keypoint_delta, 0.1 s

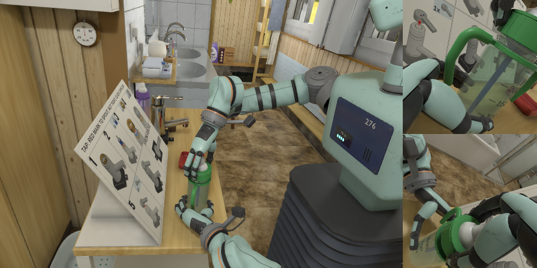R 27 379 505, 0 100 2, -60 2 -80, 50, tips 11 7 105, 17 70 105, 4 70 105. L 26 482 501, 12 24 96, 99 0 -13, 51, tips 13 -9 104, 18 -73 105, 4 -73 105. Base. Camera 521, 4 48 88, 100 -7 0

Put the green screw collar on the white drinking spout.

R497502499511499466495499531t502517499i499490500m500492499 L500500499484501503513501499t501473494i499518498m500510498 B500500500
